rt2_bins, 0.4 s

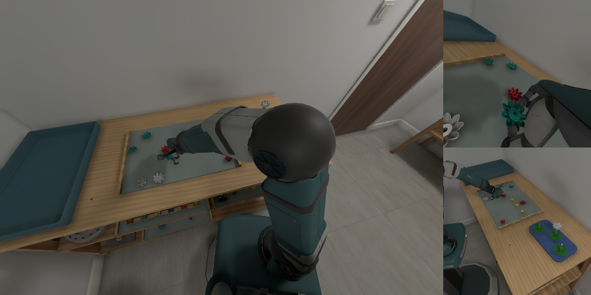R 369 446 44, -15 23 -96, 84 54 0, 25, tips 16 19 106, 17 75 107, 6 44 63. Camera 14 181 615, 60 6 -80, 10 -99 0

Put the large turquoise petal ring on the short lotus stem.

0 156 84 146 128 128 104 228 128 128 128 128 128 128 128 128 128
